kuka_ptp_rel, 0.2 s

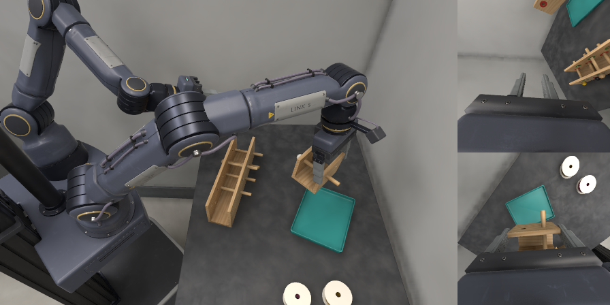R joints 34 36 12 48 -34 85 67, 503 -567 238, -3 -15 -99, -100 4 2, 99. L joints -41 48 34 95 70 -59 17, 434 -256 313, 83 -40 -39, -39 10 -92, 34. Torso joints 499. Camera 33 -700 794, 45 48 -75, 69 -72 -4

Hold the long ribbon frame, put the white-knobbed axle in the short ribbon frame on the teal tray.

R: PTP_REL {A1 3.39, A2 5.18, A3 0.58, A4 -5.05, A5 1.08, A6 -2.18, A7 -8.99}
R: GRIP(89.5)
L: PTP_REL {A1 0.02, A2 -0.07, A3 0.01, A4 0.09, A5 -0.01, A6 0.01, A7 0.06}
